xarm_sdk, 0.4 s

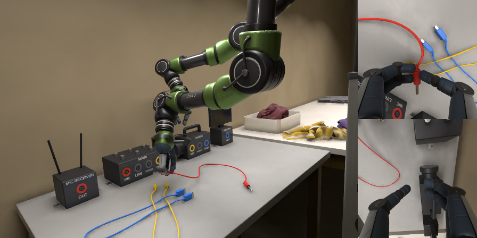R 557 68 188, 0 0 -100, 100 0 0, 27, tips 0 -23 146, 12 21 146, -12 21 146. L 395 292 61, 1 -1 -100, -58 81 -1, 6, tips 0 11 126, 12 -11 129, -12 -12 129. Base. Camera -209 768 385, 73 -66 -18, -68 -73 -7
right.set_servo_cartesian([557.3, 68.3, 188.2, -179.9, 0.1, 90.0])
right.set_gripper_position(181)
right.move_thumb(0.0, -22.6, 145.5)
right.move_index(11.5, 21.3, 146.4)
right.move_middle(-11.5, 21.3, 146.4)
left.set_servo_cartesian([395.3, 291.9, 60.6, -179.4, -0.1, -144.4])
left.set_gripper_position(42)
left.move_thumb(0.0, 11.4, 125.8)
left.move_index(11.5, -11.5, 128.8)
left.move_middle(-11.5, -12.2, 128.9)
base.move(0.0, 0.0, 0.0)

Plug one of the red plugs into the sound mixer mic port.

right.set_servo_cartesian([556.5, 68.1, 188.4, -179.9, 0.1, 90.0])
right.set_gripper_position(185)
right.move_thumb(0.0, -22.3, 145.5)
right.move_index(11.5, 21.2, 146.5)
right.move_middle(-11.5, 21.2, 146.5)
left.set_servo_cartesian([435.4, 333.4, 61.3, -179.8, 0.0, -173.0])
left.set_gripper_position(0)
left.move_thumb(0.0, 2.6, 120.9)
left.move_index(11.5, -3.7, 124.9)
left.move_middle(-11.5, -3.3, 124.4)
base.move(0.1, 0.0, 0.0)
